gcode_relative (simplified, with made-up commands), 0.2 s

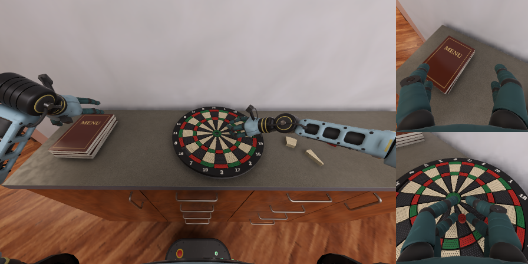R 566 -158 87, 49 65 -58, 80 -61 0, 11, tips 19 -14 131, 19 14 131, -19 14 130, -19 -14 131. L 510 435 218, 61 35 -71, 50 -87 0, 112, tips 19 66 131, 19 -66 131, -19 -66 131, -19 66 131. Base. Head 0 47. Camera 133 0 523, 68 0 -73, 0 -100 0

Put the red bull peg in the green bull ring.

T1 G91 G1 X9.0 Y29.7 Z-7.4 A0.3 B0.3 C3.0 S11.4
T1 M100 (ring) 0.0 0.5 -1.6
T2 G91 G1 X0.1 Y0.4 Z-0.2
